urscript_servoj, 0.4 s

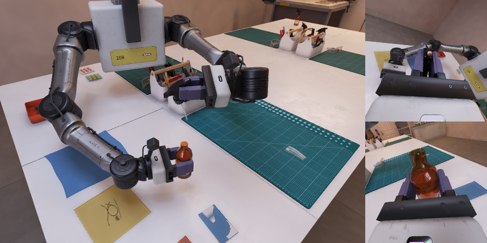R joints 66 16 -74 51 -18 52 -100, 678 16 129, 9 100 0, 100 -9 0, 49. L joints 77 14 -50 52 139 -80 -47, 650 16 344, -26 -96 -5, -89 22 39, 15. Torso joints 271. Base. Camera 1089 -164 593, -75 30 -59, 37 93 2
servoj([1.1472, 0.2801, -1.2892, 0.8941, -0.3072, 0.9063, -1.7406]) # right
rq_move(123) # right
servoj([1.3397, 0.2469, -0.8706, 0.9047, 2.4239, -1.3892, -0.8234]) # left
rq_move(214) # left
set_torso([0.271])
set_base([0.000, 0.000, 0.0000])

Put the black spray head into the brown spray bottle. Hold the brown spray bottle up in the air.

servoj([1.1471, 0.2783, -1.2887, 0.8902, -0.3069, 0.9086, -1.7420]) # right
rq_move(149) # right
servoj([1.2957, 0.2135, -0.7800, 0.8834, 2.4004, -1.2705, -1.1885]) # left
rq_move(254) # left
